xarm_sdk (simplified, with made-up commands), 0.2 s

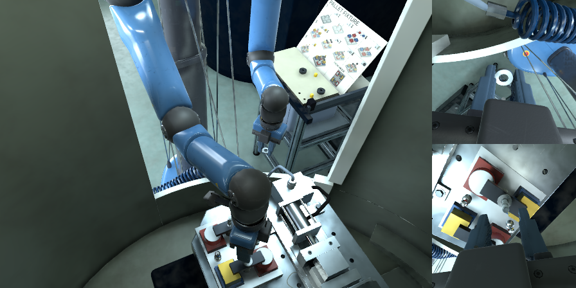R 664 -200 515, 8 0 -100, 65 -76 5, 39. L 361 72 372, 1 -1 -100, -85 -53 0, 24. Base. Camera 895 -401 1252, -56 30 -78, 47 88 0
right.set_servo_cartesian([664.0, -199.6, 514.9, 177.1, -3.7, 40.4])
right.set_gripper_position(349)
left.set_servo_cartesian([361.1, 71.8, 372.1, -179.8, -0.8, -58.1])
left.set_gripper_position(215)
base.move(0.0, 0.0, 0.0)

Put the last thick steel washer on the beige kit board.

right.set_servo_cartesian([671.1, -200.2, 488.7, 179.5, -0.6, 39.7])
left.set_servo_cartesian([360.5, 71.6, 372.4, -179.8, -0.8, -58.1])
left.set_gripper_position(105)
